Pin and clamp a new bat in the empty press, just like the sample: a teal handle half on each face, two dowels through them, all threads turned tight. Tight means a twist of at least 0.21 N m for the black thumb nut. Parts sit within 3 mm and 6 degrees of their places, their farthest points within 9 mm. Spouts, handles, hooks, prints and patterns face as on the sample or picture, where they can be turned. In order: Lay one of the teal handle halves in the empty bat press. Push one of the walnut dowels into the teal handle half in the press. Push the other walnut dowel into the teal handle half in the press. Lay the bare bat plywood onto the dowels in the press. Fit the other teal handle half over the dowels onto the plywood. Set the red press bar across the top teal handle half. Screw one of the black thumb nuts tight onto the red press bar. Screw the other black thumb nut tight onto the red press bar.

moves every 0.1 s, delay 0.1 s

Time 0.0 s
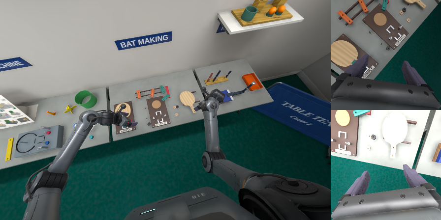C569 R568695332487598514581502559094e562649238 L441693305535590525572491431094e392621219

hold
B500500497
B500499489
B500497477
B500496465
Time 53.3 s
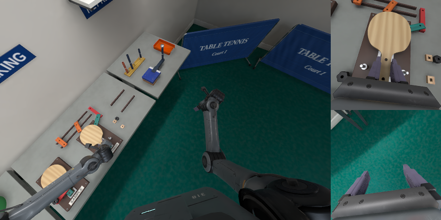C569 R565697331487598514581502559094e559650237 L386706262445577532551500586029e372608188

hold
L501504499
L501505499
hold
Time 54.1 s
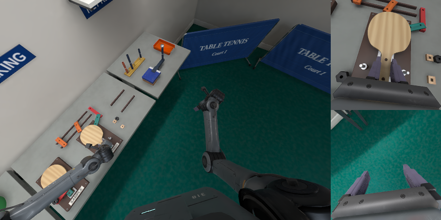C569 R565696331487598514581502559094e559650237 L386707262445577532551500586029e372609189

L498501501
L497501502
hold
hold
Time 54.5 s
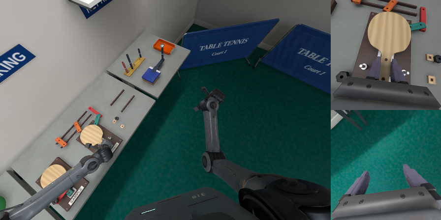C569 R565696331487598514581502559094e558650237 L386707262446578532551500586029e372609188

hold
L497501502
hold
hold
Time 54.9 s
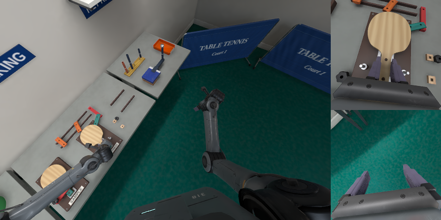C569 R565696331487598514581502559094e558650237 L386707262446578532551500586029e372609188

L496501503
hold
hold
L498501501
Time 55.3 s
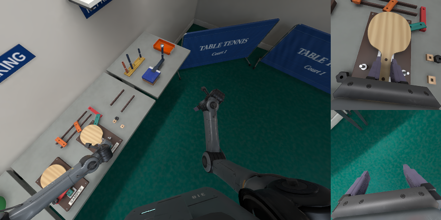C569 R565696331487598514581502559094e558650237 L386707263446578532551500586029e372609188

L500502500
L501505500
L501507499
L501508499
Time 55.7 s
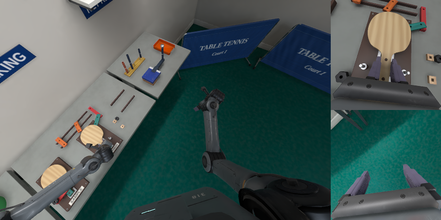C569 R565696331487598514581502559094e559650237 L386708262445577532551500586029e373609189

L501506499
L501506499
L501506499
hold
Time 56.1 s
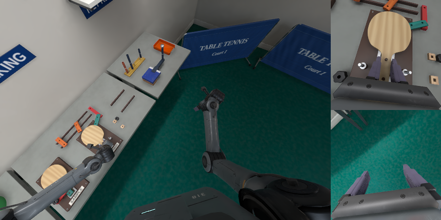C569 R565696331487598514581502559094e559650237 L387709262445577532551500586029e373610190

hold
L501507499
L501508499
L501509498
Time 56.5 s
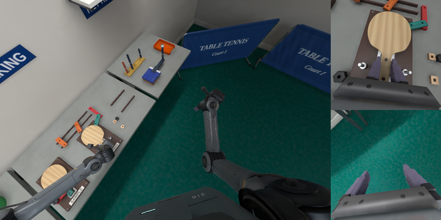C569 R565697331487598514581502559094e559650237 L387709262445577532551500586029e373610190

L501510498
hold
hold
L503506498
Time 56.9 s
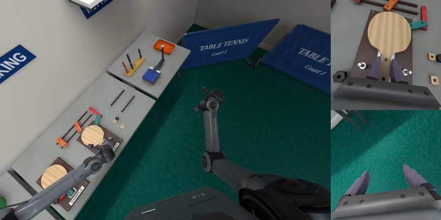C569 R565697331487598514581502559094e559650237 L387709262445577532551500586029e373610190

L504502498
hold
hold
L503501498
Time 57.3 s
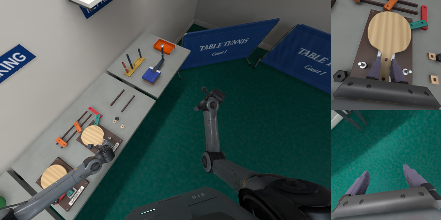C569 R565696331487598514581502559094e559650237 L387709262445577532551500586029e373610190

hold
hold
hold
L504502498
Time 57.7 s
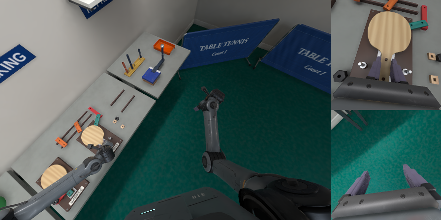C569 R565696332487598514581502559094e559650237 L387709262445577532551500586029e373610190

hold
hold
hold
L505502497
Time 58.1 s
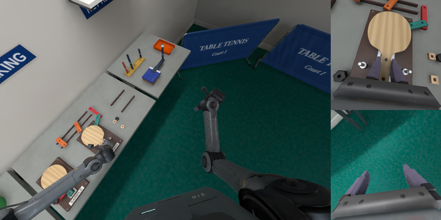C569 R565696332487598514581502559094e559650237 L387709262445577532551500586029e373610190

hold
hold
hold
L506502497
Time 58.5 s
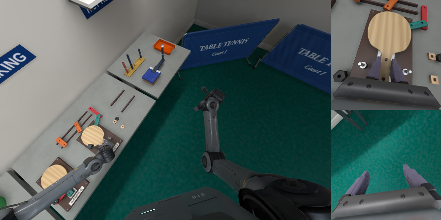C569 R565696332487598514581502559094e559650237 L387709262445577532551500586029e373610190

L506502496
hold
hold
L507502496
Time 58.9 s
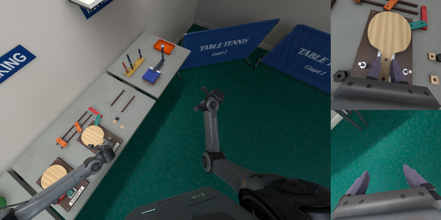C569 R565696332487598514581502559094e559650237 L387709262445577532551500586029e373610190

hold
L508502496
hold
hold
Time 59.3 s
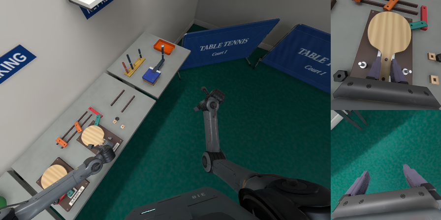C569 R565696332487598514581502559094e559650237 L387709262444577532550500586029e373610190

hold
L504502497499501498512
L502501499
L501501499
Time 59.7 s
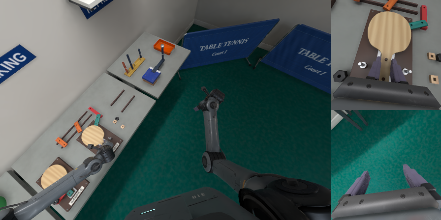C569 R565696331487598514581502559094e559650237 L387709262445577532551500586029e373610190

hold
hold
hold
hold
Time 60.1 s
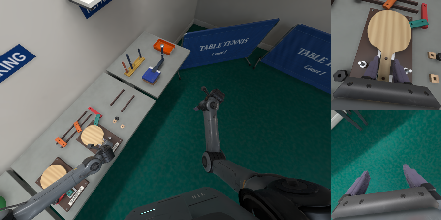C569 R565696331487598514581502559094e558650237 L387710262446578532551500586041e373610189

hold
hold
L500498500
L500496500
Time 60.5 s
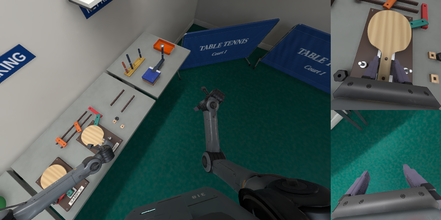C569 R565696331487598514581502559094e558650237 L387710262446578532551500586041e373610189

L499491501
L499486503500501500500
L497483507500504500500
L494481512500507500505
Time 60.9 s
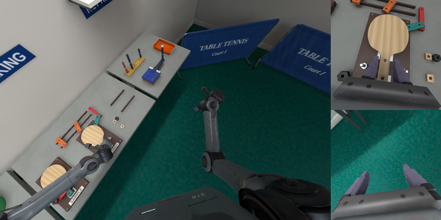C569 R565696331487598514581502559094e558650237 L387705263447578533553500585041e372608188

L490482519500511500500
L489485524500514500500
L487489528500516499500
L485493530499518499500
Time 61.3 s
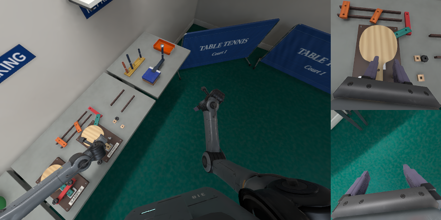C569 R565696331487598514581502559094e558650237 L383698272453578542567500574045e369602187

L485495531499519500500
L485498531500519500500
L486499530500519499500
L486500530500519499500
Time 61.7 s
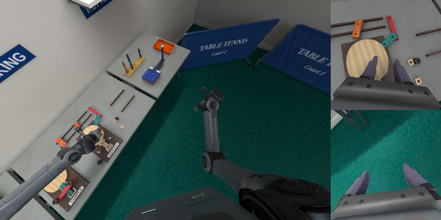C569 R565696331487598514581502559094e558650237 L376696285467579553585500552046e368598189

L485500530500518500500
L486501530499518500500
L487503530499519500500
L486504529500519500500
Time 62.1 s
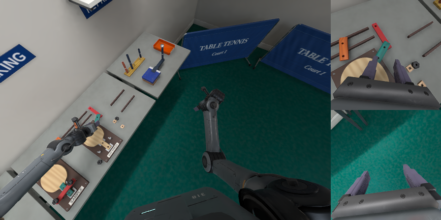C569 R565696331487598514581502559094e558650237 L370696297482579558596500530046e368599194

L487507526500517500500
L489509522500514500500
L493510517499511499500
L495510512499507500500
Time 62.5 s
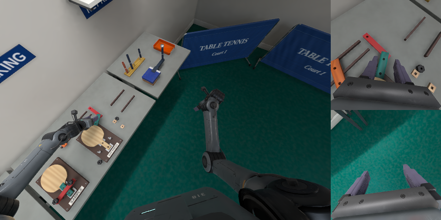C569 R565696331487598514581502559094e559650237 L364700309499579561600500502046e371602203

L497510506500504500500
L498509502
L499506500
L500503500
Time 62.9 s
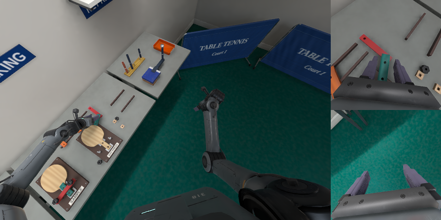C569 R565696331487598514581502559094e558650237 L363704312502580560600500496046e373605209

hold
L500501500
hold
hold
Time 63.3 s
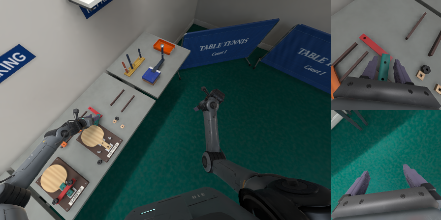C569 R565696331487598514581502559094e558650237 L363704312502580560600500496046e373606209

hold
L500503500
L501506499501501501500
L501510499
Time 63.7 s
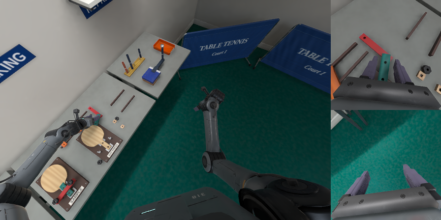C569 R565696331487598514581502559094e558650237 L363705312502580561600500496046e374606209

L500513498
L500512499
L500509500
L500506501
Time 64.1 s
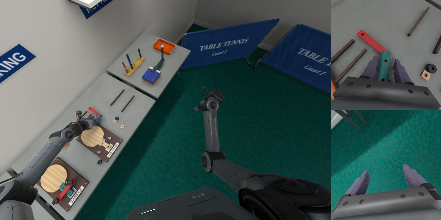C569 R565696331487598514581502559094e558650237 L363710311502579561600501496046e376609210

L499503500
hold
hold
L500500500500500500460
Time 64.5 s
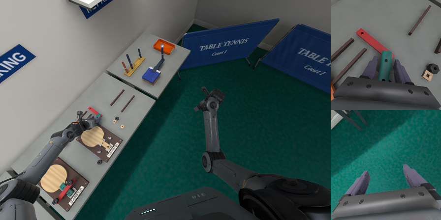C569 R565696331487598514581502559094e558650237 L363712311502579561600501496046e376610211

L500500501500500500460
L500500500500500500460
L500499500500500500460
L500500500500500500470
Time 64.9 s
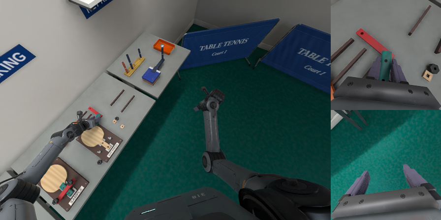C569 R565696331487598514581502559094e558650237 L363712311502579561600501496029e376610211

hold
hold
hold
hold
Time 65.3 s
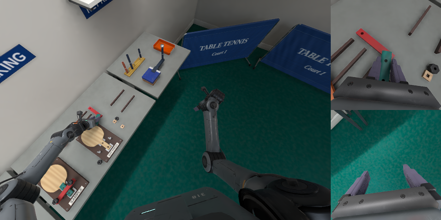C569 R565696331487598514581502559094e558650237 L363712311502579561600501496028e376610211

hold
L500499502
L500499504
L500498504
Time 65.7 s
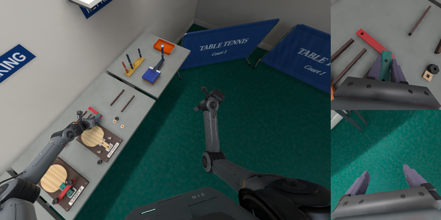C569 R565696331487598514581502559094e558650237 L363711312502579561600501496028e376610211

L501496501
L501492498500499500500
L501488496500497500500
L503484493500495500500
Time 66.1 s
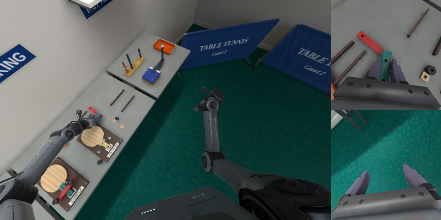C569 R565696331487598514581502559094e558650237 L363709312501579561600501497028e376609211

L505482488500492500500
L508484481500488500500
L511487475500485500500
L513491472501483500500
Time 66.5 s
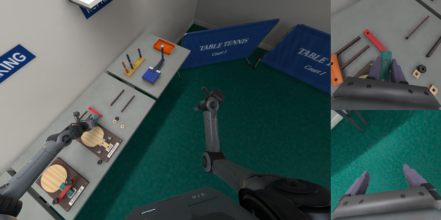C569 R565696331487598514581502559094e558650237 L366701306492579561599501512028e371604202

L513494470501482500500
L513497470501482500500
L513498469500482500500
L513500469500481500500
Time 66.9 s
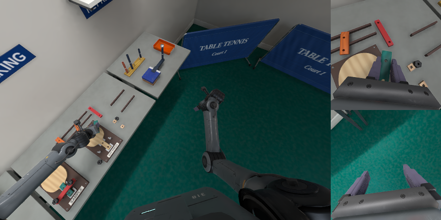C569 R565696331487598514581502559094e558650237 L372699292476578557592501538028e369601192

L514500471500481500500
L514501471500481500500
L513501471500481500500
L514501470501482500500
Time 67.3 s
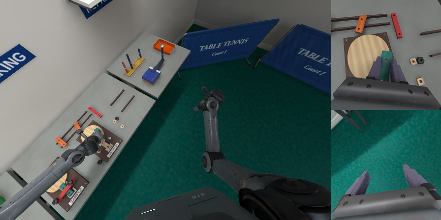C569 R565696331487598514581502559094e558650237 L378699279460578548577501564028e369601188

L514501471501482501500
L512503473500483501500
L510504478500486500500
L508505484500490500500
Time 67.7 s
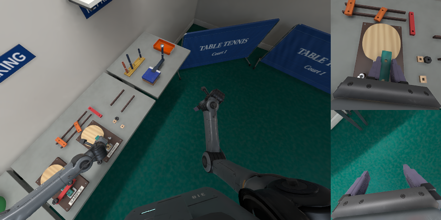C569 R565696331487598514581502559094e558650237 L384700267449578536558500581028e370604186

L505506489500493500500
L503506494
L501505498499499500500
L500504500
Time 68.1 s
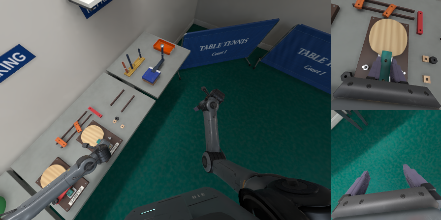C569 R565696331487598514581502559094e558650237 L386702262446578532551500586028e372607185

L500503500500500500500
hold
hold
hold
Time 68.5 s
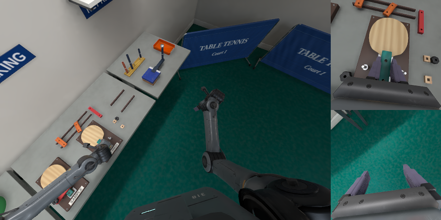C569 R565696331487598514581502559094e558650237 L386703262446578531550500586028e372608185

hold
hold
hold
hold
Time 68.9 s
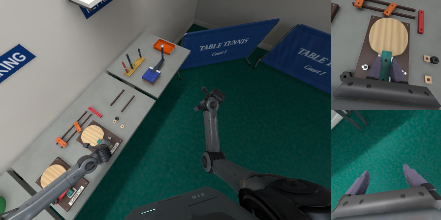C569 R565696331487598514581502559094e558650237 L386703262446578532551500586028e372608185

L500503500
L500507500
L501508500
L501507499
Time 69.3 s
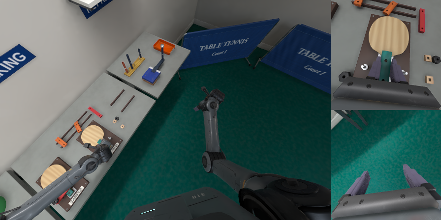C569 R565696331487598514581502559094e558650237 L386705262446578532551500586028e372608186

L501506499
L501506499
hold
hold
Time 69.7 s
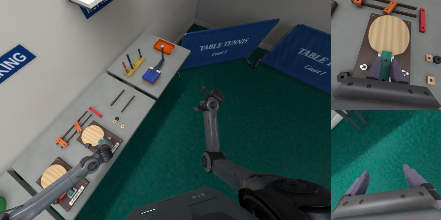C569 R565697331487598514581502559094e559650237 L386706262445578532550500586028e373609187

hold
L502507498
L502508498
L503509498
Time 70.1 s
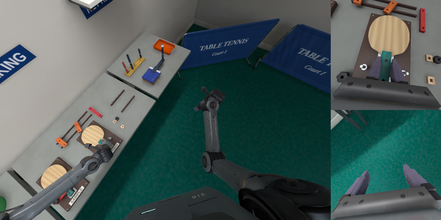C569 R565697332487598514581502559094e559650237 L386707262445577532550500586029e373609187

L503507497
hold
hold
hold
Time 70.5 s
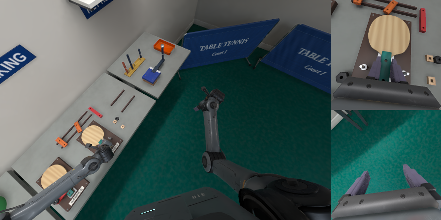C569 R565697332487598514581502559094e559650237 L386707262445577532550500586029e373609187

L503509497
L504511497
L504513497
L504514496499501498500
